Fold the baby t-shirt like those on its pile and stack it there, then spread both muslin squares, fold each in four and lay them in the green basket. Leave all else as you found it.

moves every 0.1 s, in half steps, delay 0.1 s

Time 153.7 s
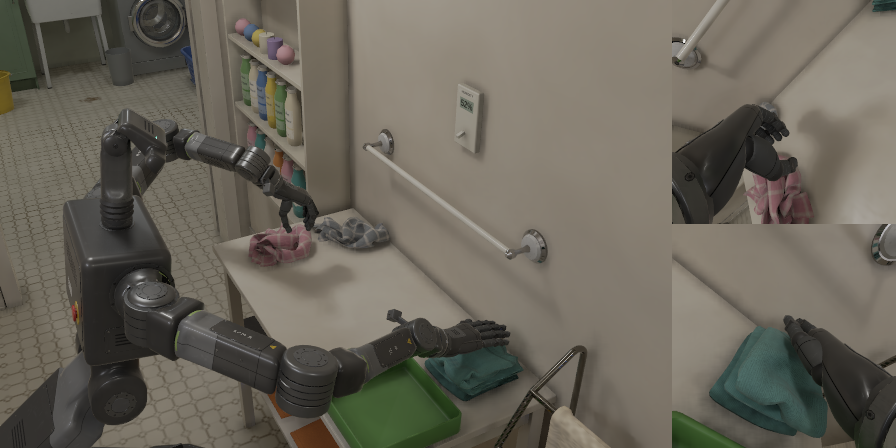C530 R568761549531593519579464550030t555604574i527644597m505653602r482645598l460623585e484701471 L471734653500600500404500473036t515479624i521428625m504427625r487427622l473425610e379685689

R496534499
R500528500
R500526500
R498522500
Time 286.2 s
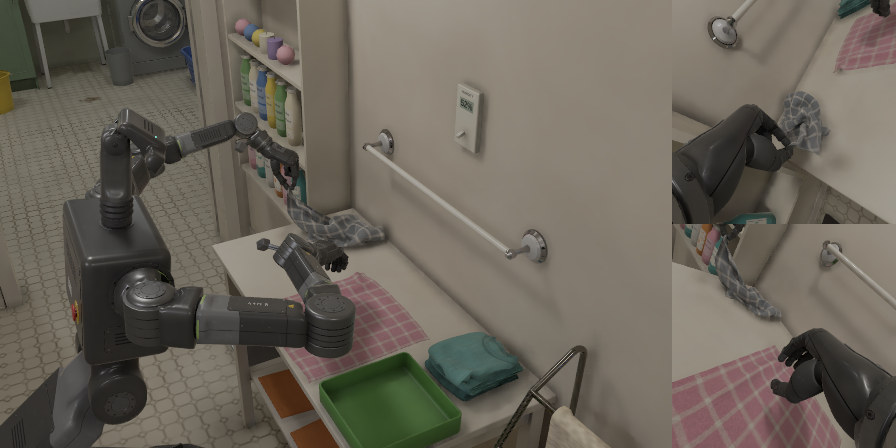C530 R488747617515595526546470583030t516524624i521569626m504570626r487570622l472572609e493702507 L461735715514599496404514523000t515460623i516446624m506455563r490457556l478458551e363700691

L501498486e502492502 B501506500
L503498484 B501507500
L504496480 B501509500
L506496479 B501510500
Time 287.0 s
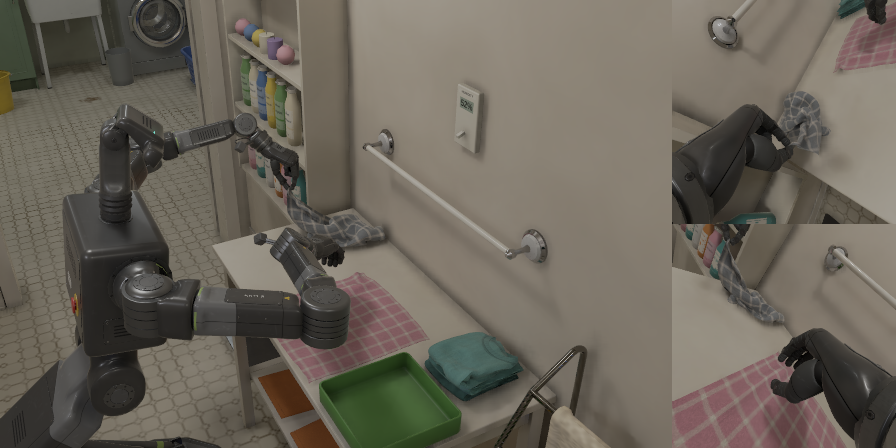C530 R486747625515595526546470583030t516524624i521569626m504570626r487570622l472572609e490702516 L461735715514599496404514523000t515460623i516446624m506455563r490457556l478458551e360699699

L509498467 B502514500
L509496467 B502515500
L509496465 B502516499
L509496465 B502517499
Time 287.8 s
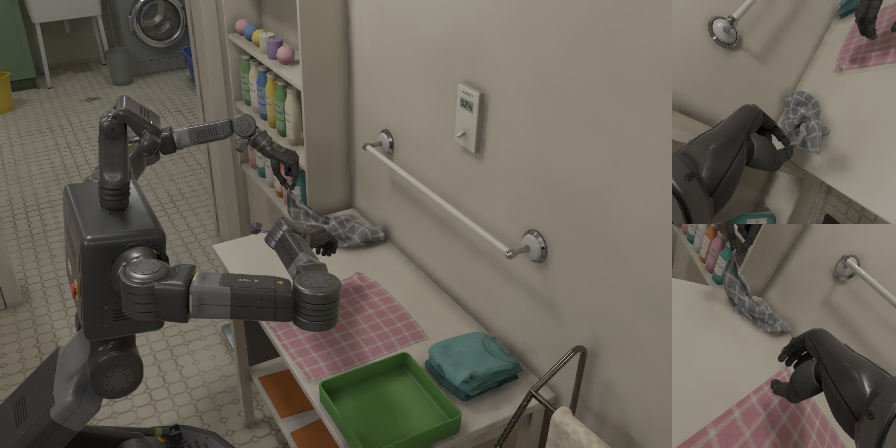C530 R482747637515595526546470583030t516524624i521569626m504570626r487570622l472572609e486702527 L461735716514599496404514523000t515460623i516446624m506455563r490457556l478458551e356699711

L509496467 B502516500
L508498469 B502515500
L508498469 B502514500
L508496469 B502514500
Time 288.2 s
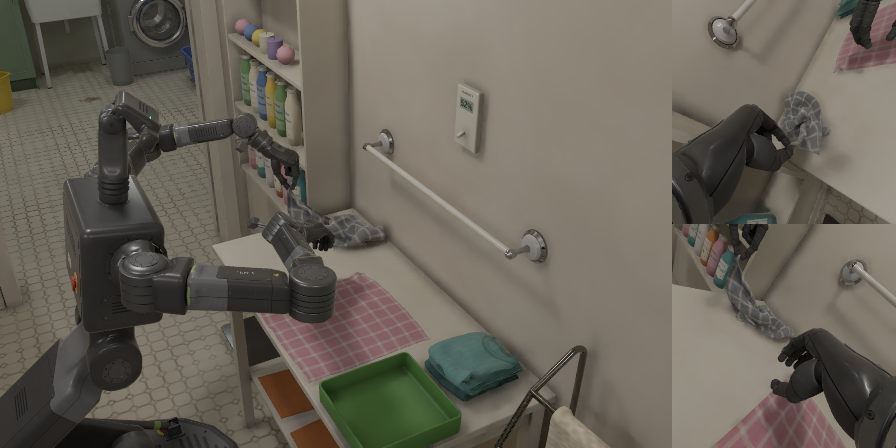C530 R479747643515595526547470583030t516524624i521569626m504570626r487570622l472572609e484702534 L461735716514599496404514523000t515460623i516446624m506455563r490457556l478458551e355699717

L508496473e508492500 B502513500
L505496475 B502511500
L505496477 B501510500
L507498477 B501509500
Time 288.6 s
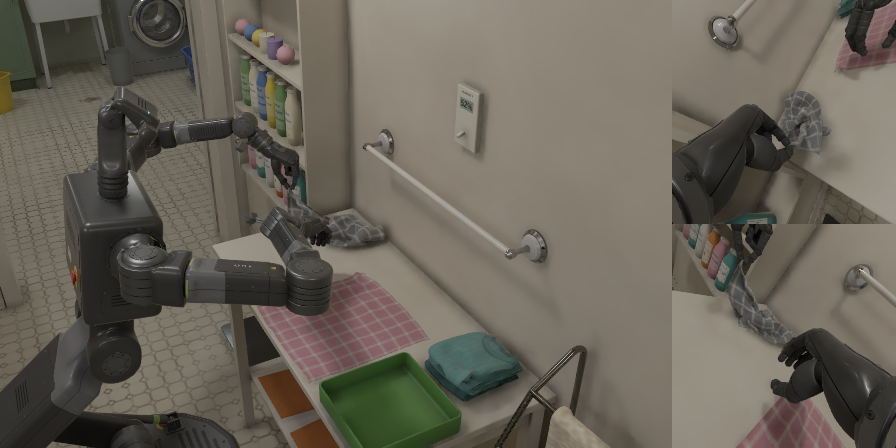C530 R478747649515595526546470583030t516524624i521569626m504570626r487570622l472572609e482702539 L461735716514599496404514523000t515460623i516446624m506455563r490457556l478458551e355698722

L504496480 B501508500
L503496484 B501507500
L502498488 B501505500
L502498490 B501504500
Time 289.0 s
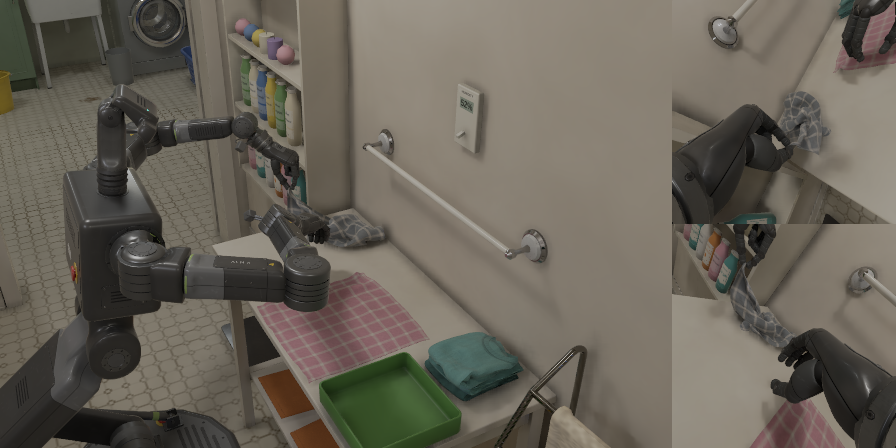C530 R477747652515595526547470583030t516524624i521569626m504570626r487570622l472572609e481702542 L461735716514599496404514523000t515460623i516446624m506455563r490457556l478458551e354698726

hold
hold
hold
L503482496
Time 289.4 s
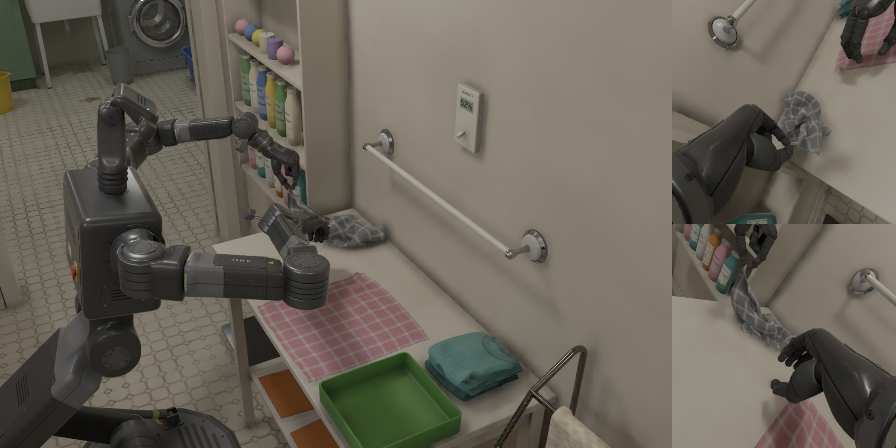C530 R476747653515595526547470583030t516524624i521569626m504570626r487570622l472572609e481702544 L461736716514599496404514523000t515460623i516446624m506455563r490457556l478458551e355698727

L509468498500498500500
L511460496500496500500
L511462496502496500500
L511460496
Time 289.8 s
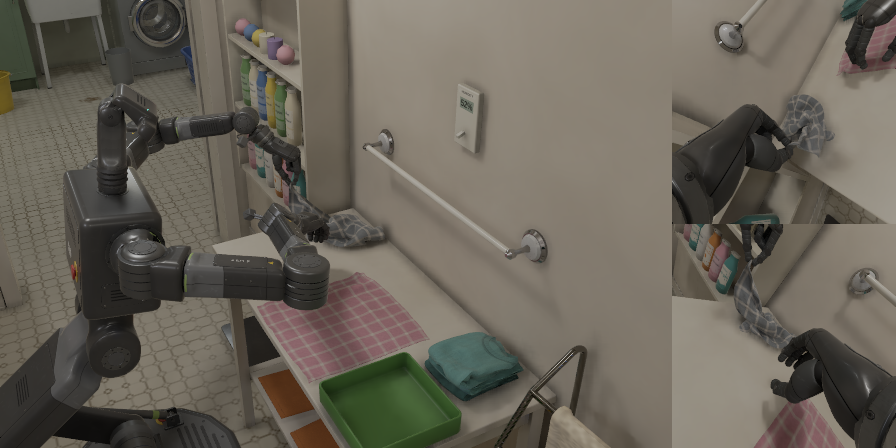C530 R476747653515595526547470583030t516524624i521569626m504570626r487570622l472572609e481702544 L463731716514599496403514522000t515460623i516446624m506455563r490457556l478458551e356697727

L509460498502498500500
L507460497500496500500
L507462497500496500500
L507460495500496500500
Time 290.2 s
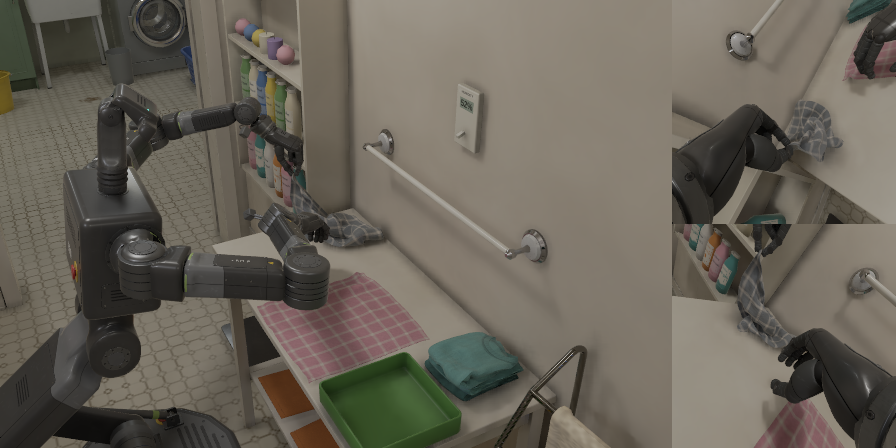C530 R476747653515595526547470583030t516524624i521569626m504570626r487570622l472572609e481702544 L465722715514599497403514520000t515460623i516446624m506455563r490457556l478458551e360694726

L505460497500494500500
L505462497500494500500
L503464496500496500500
L503476496
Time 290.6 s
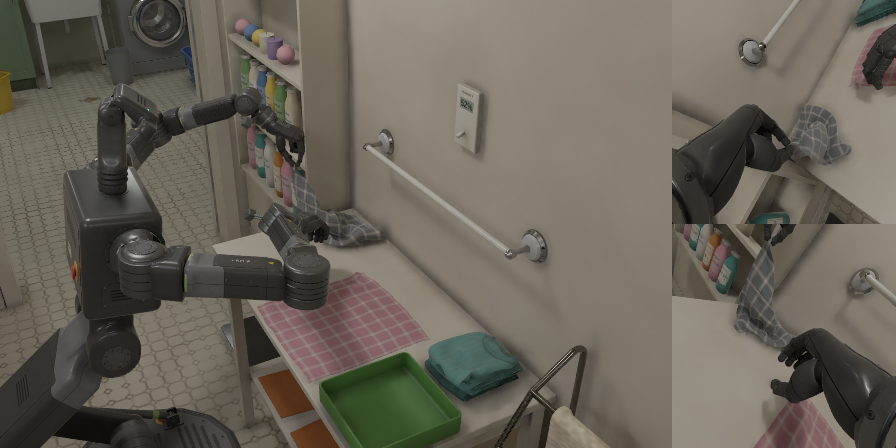C530 R476747653515595526547470583030t516524624i521569626m504570626r487570622l472572609e481702544 L466716715514599498402514516000t515460623i516446624m506455563r490457556l478458551e362692726

hold
hold
hold
hold
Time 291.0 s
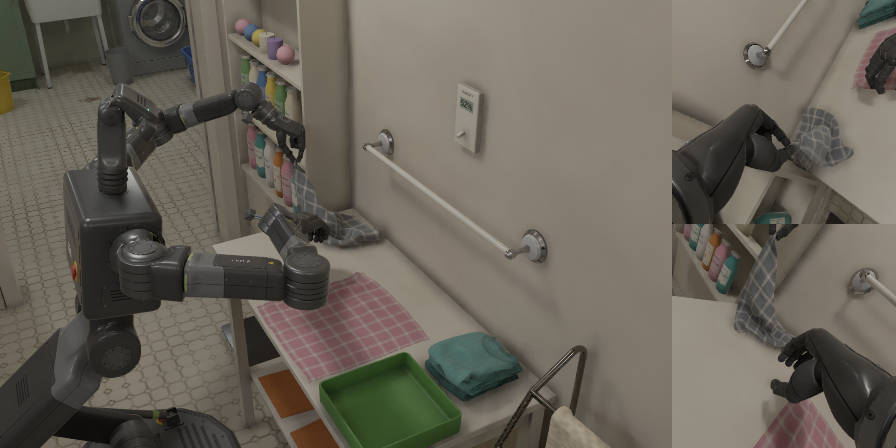C530 R476747653515595526547470583030t516524624i521569626m504570626r487570622l472572609e481702544 L467713715514599498402514516000t515460623i516446624m506455563r490457556l478458551e363691726

hold
hold
hold
hold
R490502516496494497500m500499500l500499500
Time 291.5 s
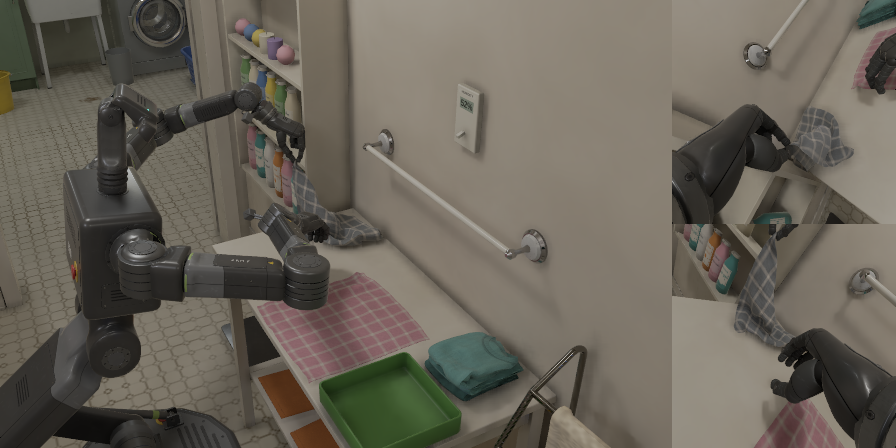C530 R476747653515595526547470583030t516524624i521569626m504570626r487570622l472572609e481702544 L467713715514599498402514516000t515460623i516446624m506455563r490457556l478458551e363691726

R485504534493486492500i500499500r500499500
R480506545492482490500t499501500
R483508543492484490500t499500500m500499500l501499500
R483508541491484492500t500501500
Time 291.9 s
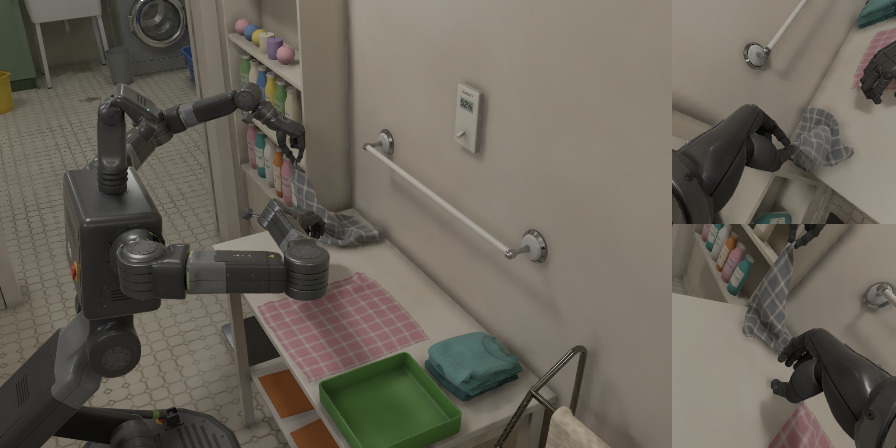C530 R474749660517596523537472589029t515525624i521568626m504569626r487569622l472572609e481701550 L467713716514599498402514516000t515460623i516446624m506455563r490457556l478458551e363691726

R486508540491484492500i500499500e494486550
R487508542494484491500t500501500e494484550 L499496496
R487510542494484491500m500499500r500499500l500499500 Le500494500
R488512540491484492500t500501500
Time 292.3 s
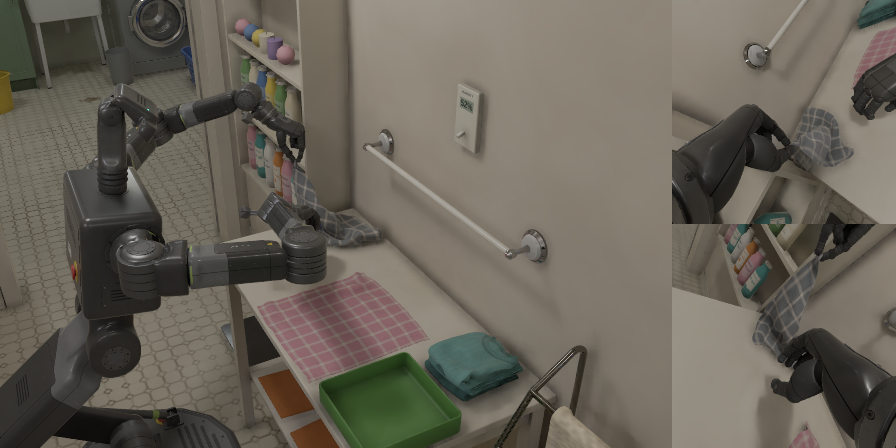C530 R471752670521596519523476594027t515526624i521567626m504568626r487569622l473571609e479698563 L467713715514599498402514516000t515460623i516446624m506455563r490457556l478458551e362691726

R488510540491484492500i500499500r500499500
R488512538491484492500t500501500
R492512539493486492500m500499500r500499500l500499500
R494512540493488492500
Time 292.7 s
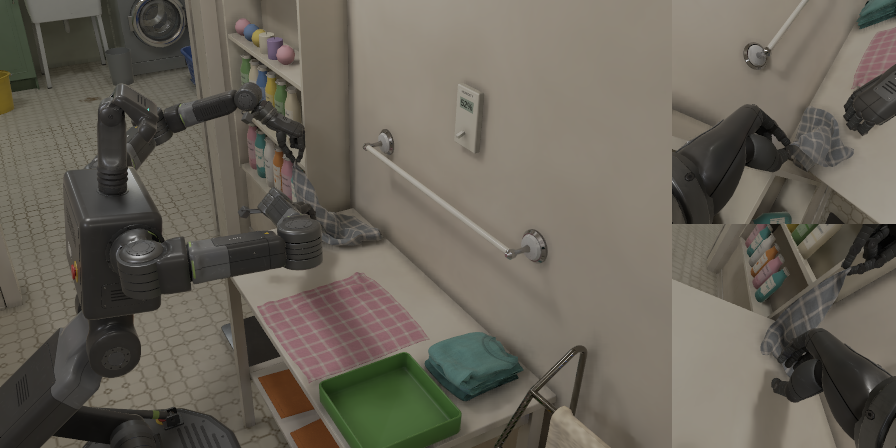C530 R469754678524596516513481597026t515526624i521567626m504567626r488568622l473570609e477696571 L467713715514599498402514516000t515460623i516446624m506455563r490457556l478458551e362690726

R494514540493488492500t500501500i500499500
R496514540493488492500
R498514540493488492500m500499500r500499500l500499500
R500516541493488492500t500501500
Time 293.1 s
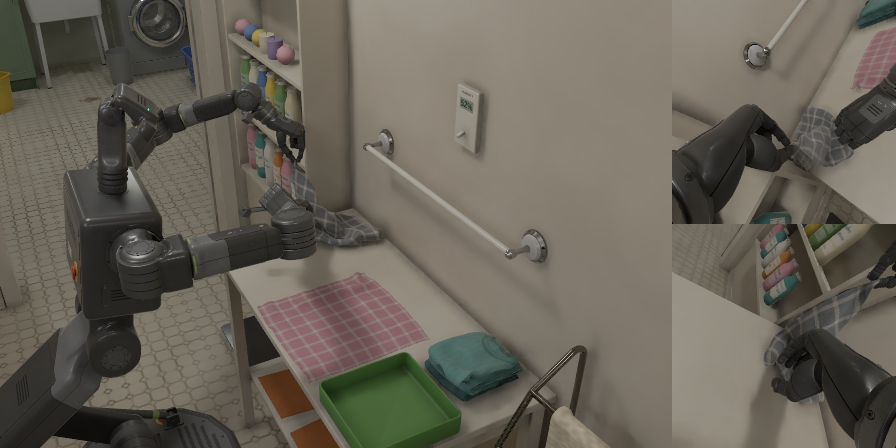C530 R468758688529595513502486599024t515527624i521566625m504566626r488567622l473569609e472696583 L467713715514599498402514516000t515460623i516446624m506455563r490457556l478458551e362690726

R500516539493488492500i500499500l500499500
R502518539493488492500e473526543
R503516535493488492500e472536537
R502512521497492495500
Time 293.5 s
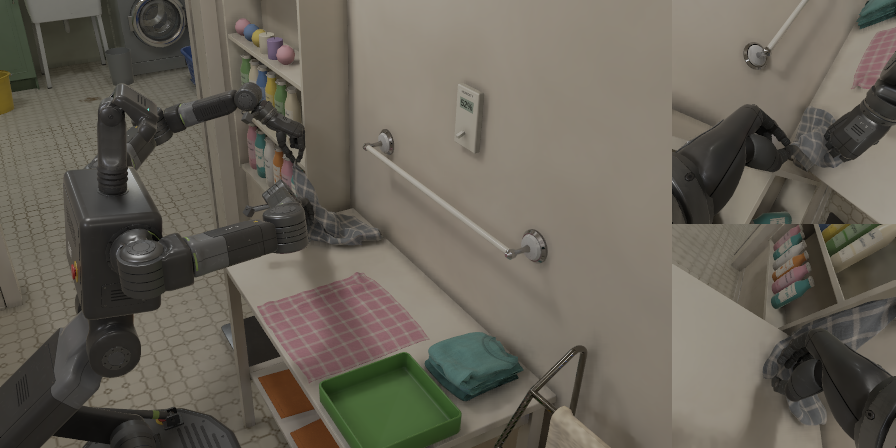C530 R469762696532594510493492599023t515528624i521565625m504565626r488566622l473568609e466700591 L467713715514599498402514516000t515460623i516446624m506455563r490457556l478458551e362690726

Ri500501500
hold
hold
R498496498
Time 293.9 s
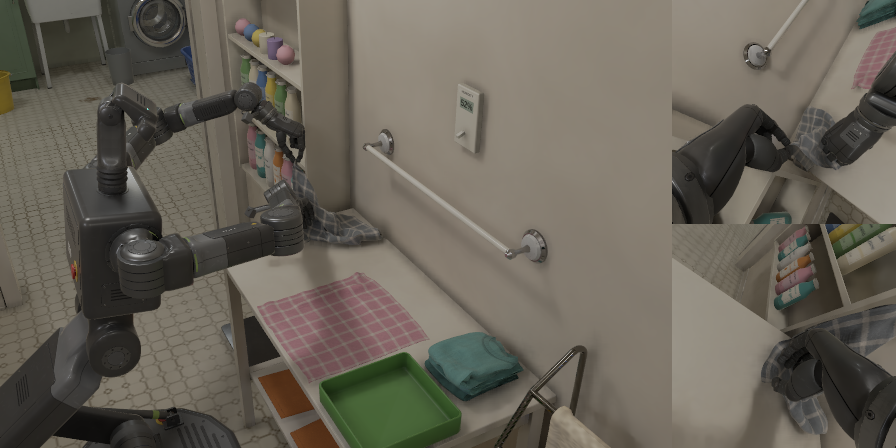C530 R469763697533594510491492599023t515528624i521566625m504565626r488566622l473568609e466701592 L467713715514599498402514516000t515460623i516446624m506455563r490457556l478458551e362690726

hold
hold
hold
R496496497
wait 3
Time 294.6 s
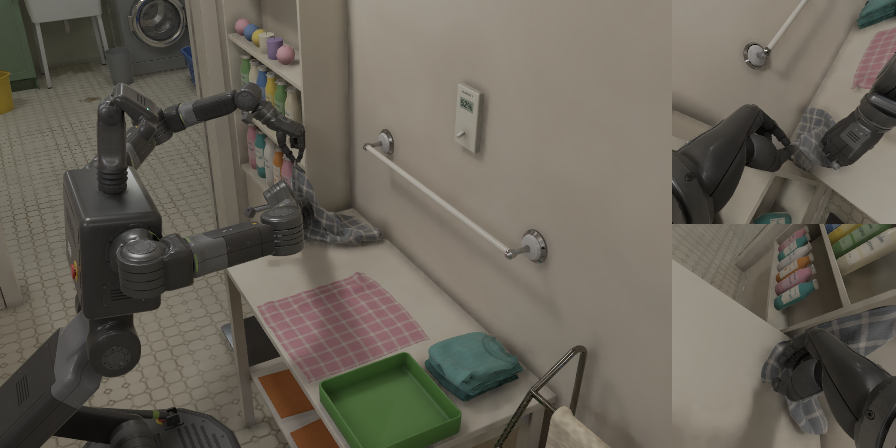C530 R469762697533594510491492599023t515528624i521566625m504565626r488566622l473568609e466701592 L467713715514599498402514516000t515460623i516446624m506455563r490457556l478458551e362690726

R502506502
R501514506e489524512
R500518508e487532512
R501518506e487532512
R501512504e490526508
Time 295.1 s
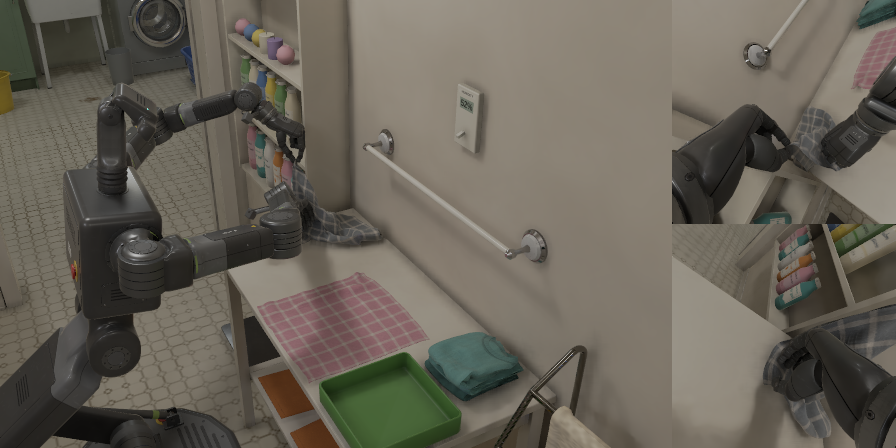C530 R469765699533594510491492599023t515528624i521566625m504565626r488566622l473568609e464705593 L467713715514599498402514516000t515460623i516446624m506455563r490457556l478458551e362690726

R500508500e493522505
R498506498e495520503
R498506498t500502500i500498500m500498500r500498500l500498500e496518501
Rt500505499i500497499m500498499r500494500l500493500e496518501
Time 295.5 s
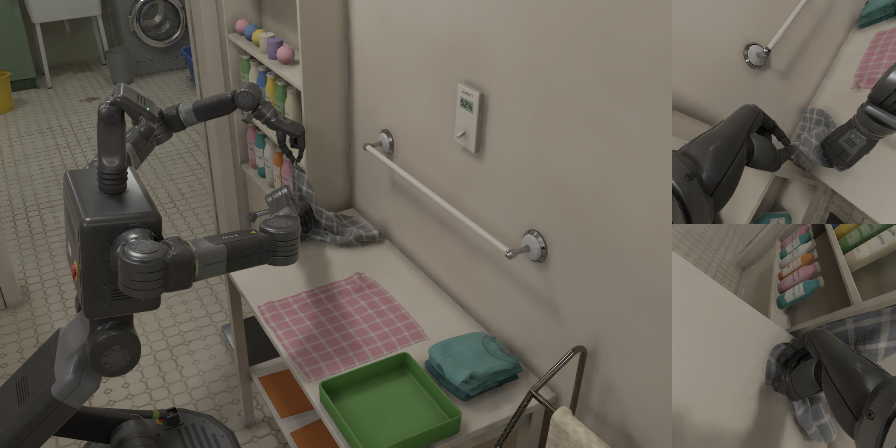C530 R469768700533594510491492599023t515528624i521566625m504565626r488566622l473568609e463709594 L467713715514599498402514516000t515460623i516446624m506455563r490457556l478458551e362690726

Rt501510498i500494499m500497499r500494500
R500498500502500500500t502517494i500491497m500495498r500495500
Rt502522492i499489497m500494498l500498500
R498498500504500499500t501512496i500494498r500498500
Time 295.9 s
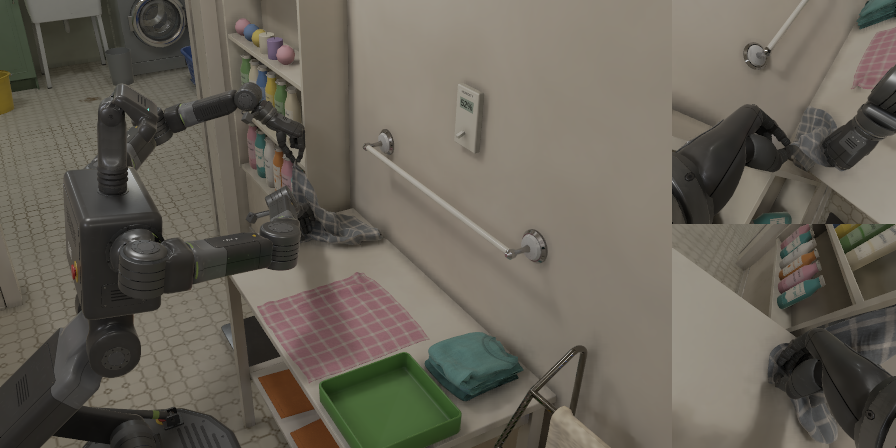C530 R469769700533594511491492599008t516538622i521559624m504562624r488560622l472561609e463712594 L467713715514599498402514516000t515460623i516446624m506455563r490457556l478458551e362690726

R498498500t500500501i500499500m500499500l500498500
R498498500502500500500t500501500i500497499r500498500l500498500
R500496500502500500500i500496499m500499500r500498500l500498500
Rt500503499m500498500r500498500l500498500
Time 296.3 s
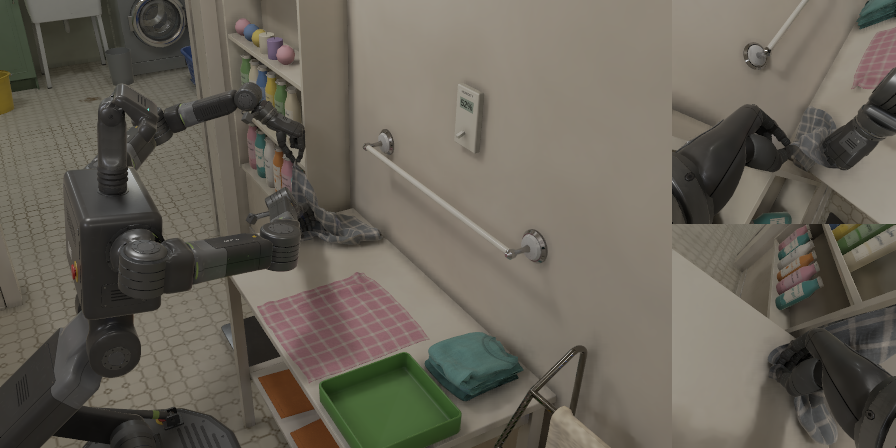C530 R469769701533594512491490599000t516543621i521558624m504559624r488558622l472559609e463712593 L467713715514599498402514516000t515460623i516446624m506455563r490457556l478458551e362690726

R500498498502500500500
R498498500504500501500i500496499r500499500
hold
Rt500504499r500499500
